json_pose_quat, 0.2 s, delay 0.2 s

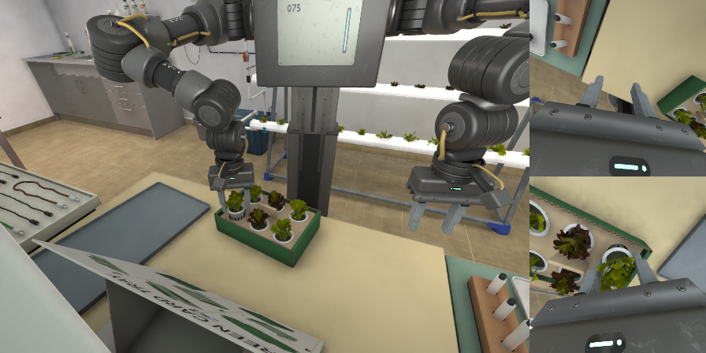R 431 -177 91, 0 0 -100, 29 -96 0, 52. L 514 254 169, 0 1 -100, 4 -100 -1, 50. Base. Camera 926 27 533, -81 -20 -55, -21 98 -4
{"right": {"position": [0.431, -0.177, 0.091], "rotation": [0.000, -0.989, -0.146, 0.002], "gripper": 0.052}, "left": {"position": [0.514, 0.254, 0.169], "rotation": [0.006, -1.000, -0.019, 0.001], "gripper": 0.050}, "base": [0.000, 0.000, 0.000]}

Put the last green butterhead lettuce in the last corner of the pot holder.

{"right": {"position": [0.431, -0.178, 0.068], "rotation": [-0.001, -0.989, -0.146, -0.002], "gripper": 0.067}}
